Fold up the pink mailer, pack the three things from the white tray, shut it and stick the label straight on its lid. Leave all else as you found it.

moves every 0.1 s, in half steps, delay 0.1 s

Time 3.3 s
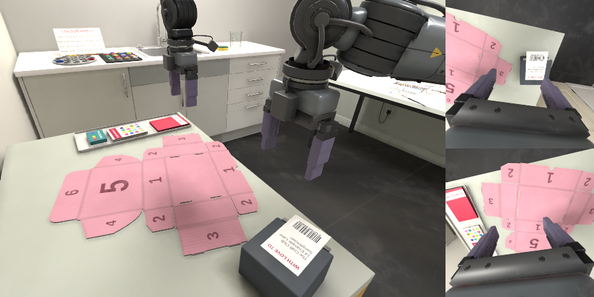C530 R475560419500600500555500416094e517462471 L532557339500600500554500416094e620516324

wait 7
L500504494
L505516478
L514536449502500499500
L527556417
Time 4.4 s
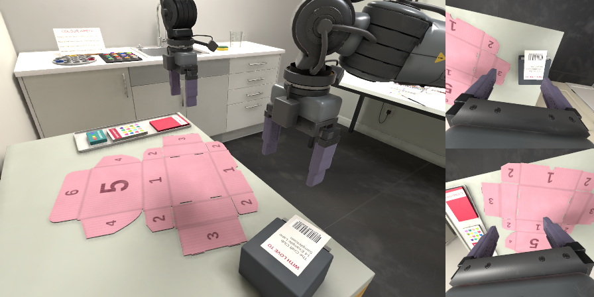C530 R475560419500600500555500416094e517462471 L532560336500600500554500416094e621516324

L544572390503500500500
L559580372
L574582367
L581574372498500501500
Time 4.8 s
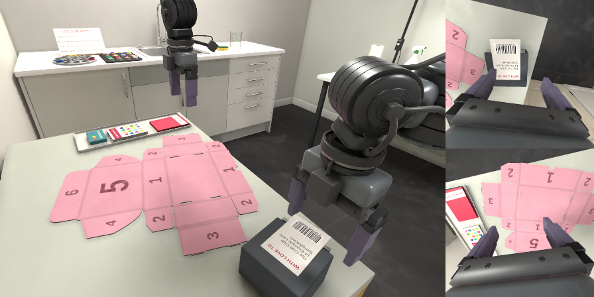C530 R475560419500600500555500416094e517462471 L543576311500600502554502416094e631519320

L581560385496500501500e554506478
L569542411e542502478
L548526442
L522512476
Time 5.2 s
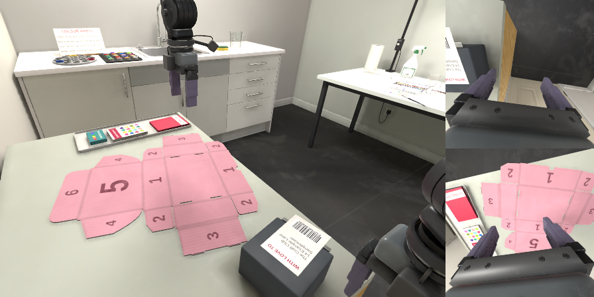C530 R475560419500600500555500416094e517462471 L560588288500600500554500416094e643521316

hold
hold
L499500498
L500500500
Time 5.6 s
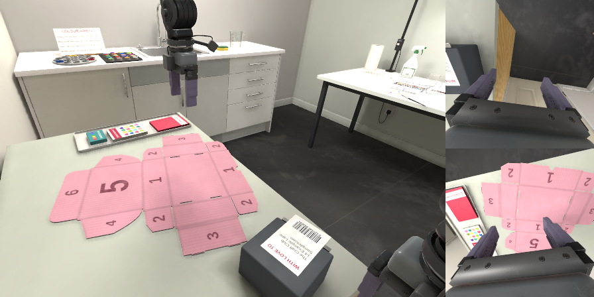C530 R475560419500600500555500416094e517461471 L561589287500600500554500416094e645521315

R500502497
R503506487498496501500
R505512472497492503500
R511520454494486502500e503528487
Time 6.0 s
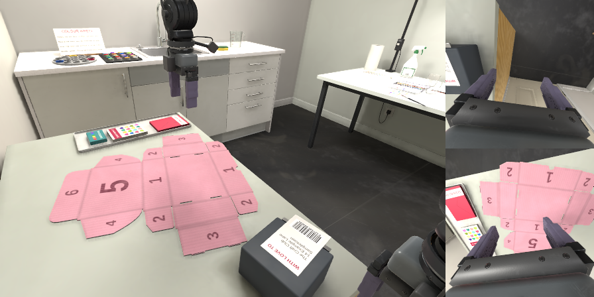C530 R475561417499600500556500417094e517462471 L561589287500600500554500416094e645521315

R520526436491482505500e506538485
R528532422490480506500e509548479
R532536408486478509500e513556476
R542538397485478510500e522566474
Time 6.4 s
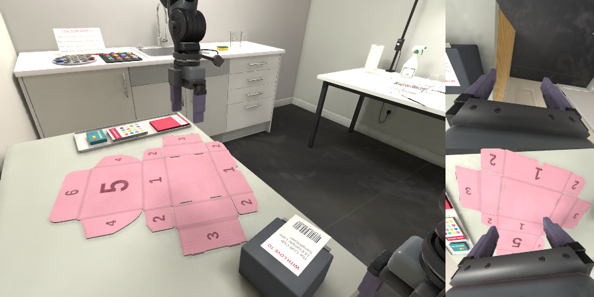C530 R480567402496600492568497426094e517470467 L561589287500600500554500416094e645521315

R550536392485478510500e532572473
R558534391482480510500e542578472
R561530399482486510500e556580476
R563526410485492510500e570582478
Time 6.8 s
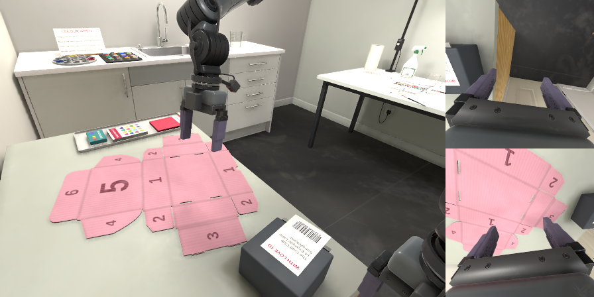C530 R492575378491597479579494439094e524486460 L561589287500600500554500416094e645521315

R565524425486496509500e581580479
R563522444490502506500e592574482
R558522467494508505500e605566485
R555524491498514501500e612556487 L500500500
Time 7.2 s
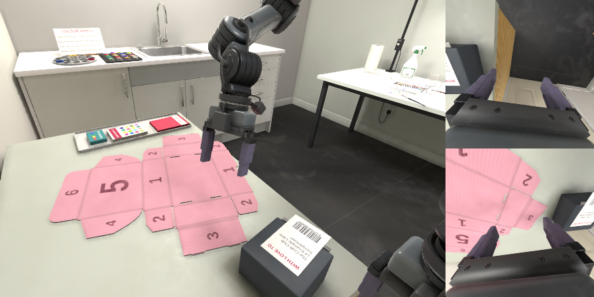C530 R506580364486594470580493440094e542503456 L561589287500600500554500416094e645521315

R554526515506518498500e614544490
R552528534510518497500e614534490
R554532551512518493500e614522493
R557532567517520489500e609512492
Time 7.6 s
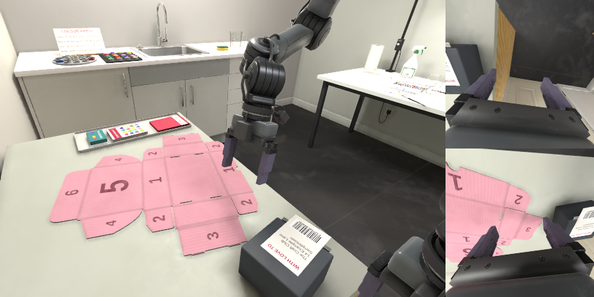C530 R518586368485596477571494430094e567514453 L561589286500600500554500416094e645521315

R556530573518520487500e599504493
R556528573518518487500e589498493
R556524570517514486500e576494497
R550516563515512487500e561492495
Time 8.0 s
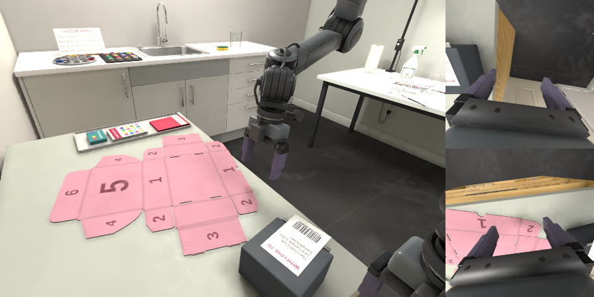C530 R530593384493599491560498420094e590515451 L561589287500600500554500416094e645521315

R540512550512510490500e547492497
R531510537509506492500e533494499
R517504520505504496500e517496499
R505500506
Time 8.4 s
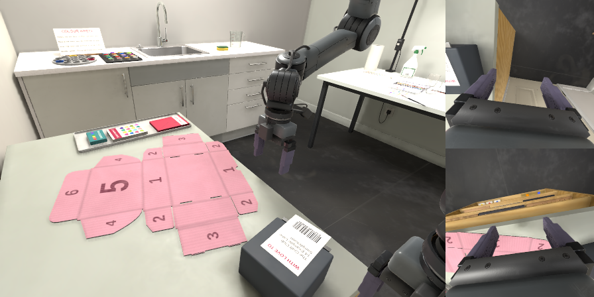C530 R539596395500600500555500416094e601513450 L561589287500600500554500416094e645521315

hold
hold
hold
R500496500 L500494500
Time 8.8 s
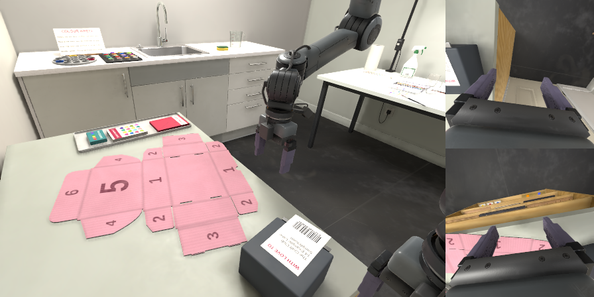C530 R539596395500600500554500416094e602513451 L561589287500600500554500416094e645521315

R500482500e499482498 L500482500e500482497
R500466500e499464498 L500466500e500464497
R499458498e499458498 L499458498e500456497
R500462500e497460500 L500462500e502458499
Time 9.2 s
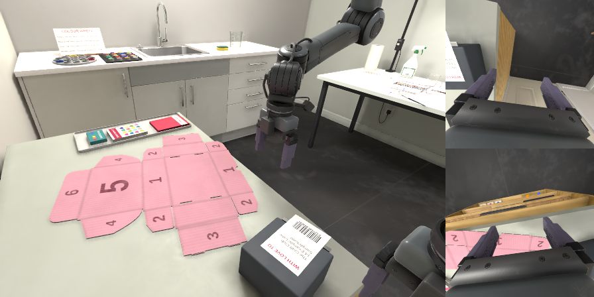C530 R539590395500600500554500416094e602509450 L561583286500600500554500416094e645517315

R500472500e496468501 L500472500e502468499
Re497486500
R500498500 L500498500
hold
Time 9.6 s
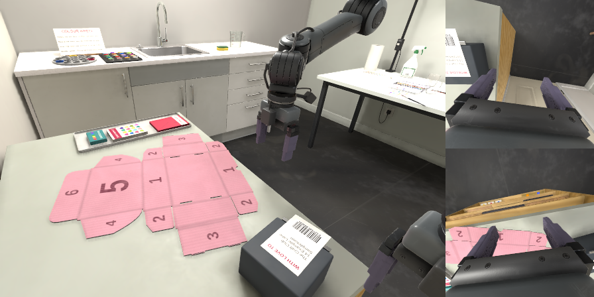C530 R539585395500600500554500416094e601503451 L561579286500600500554500416094e645510315

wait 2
B501499499
B505494494
B512486485
B521476476
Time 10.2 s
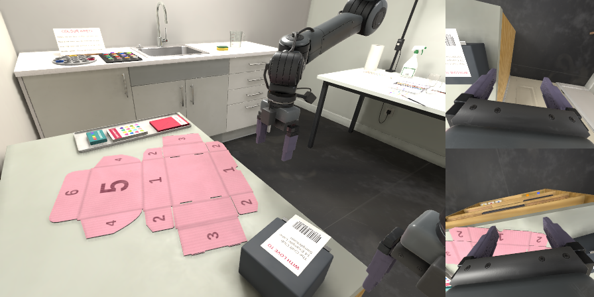C530 R538585395500600500554500416094e601503451 L560579287500600500554500416094e643511315

B528467467
B534460460
B537456455
B539453452
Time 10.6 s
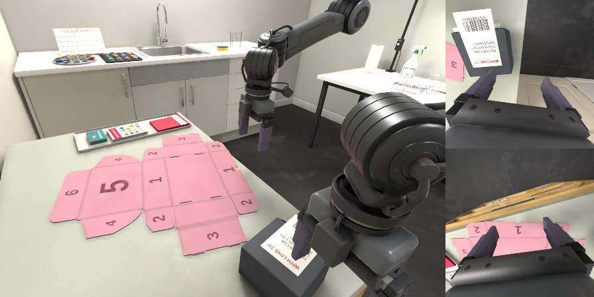C530 R523585409500600500545500411094e591503458 L535578299500600500545500411094e620511319

B540452452
B538453454
B535457457
B531463462
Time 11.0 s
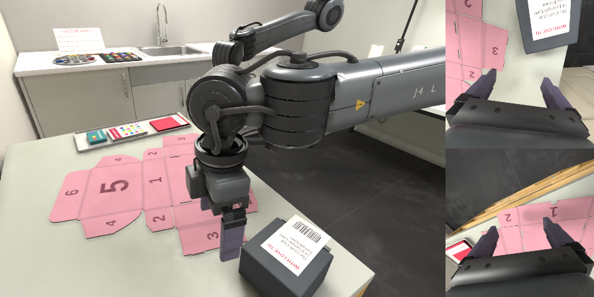C530 R503585432499600500532500405094e578503471 L498578322500600500532500405094e586511329

B525471470
L503500497 B518480479
B510489488
hold
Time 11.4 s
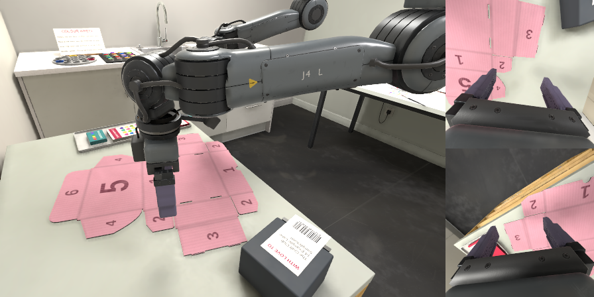C530 R492585449500600500522500403094e570503480 L476578340500600500523500403094e565511338

hold
hold
hold
hold
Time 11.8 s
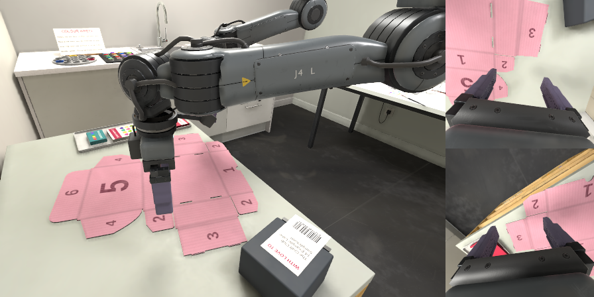C530 R492585450500600500522500402094e570503481 L476578340500600500522500402094e564511339

hold
R500512500500498500460 L499514498500498500460
R500524500500498500460 L499530498500498500460
R501532502500498500460 L499540498500498500460
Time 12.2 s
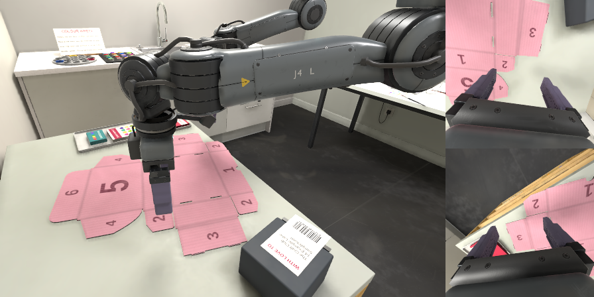C530 R492586450500600500522500403094e569503481 L475580341500600500523500403094e563510338

R503536500500498500500 L497546497500498500460
R503540500500496500460 L496550498500498500460
R501542502500496500460 L496550498500496500460
R500540500500498500460 L497550500500496500460
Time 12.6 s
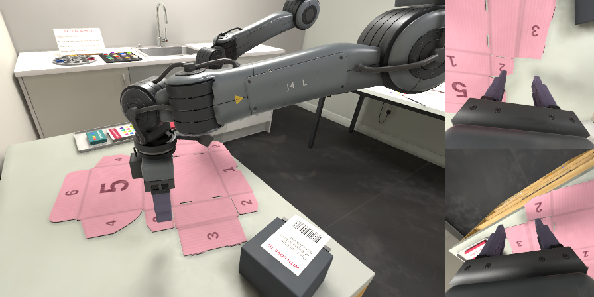C530 R492594450500600500524500403055e565503486 L475590340500600500524500403054e561510335

R500536500500498500460 L499548498498498501460
R502532499500498500473 L499544498500498503460
R500528500500498500500 L500540500501498502464
R500524500500498500500 L498534501500498500500
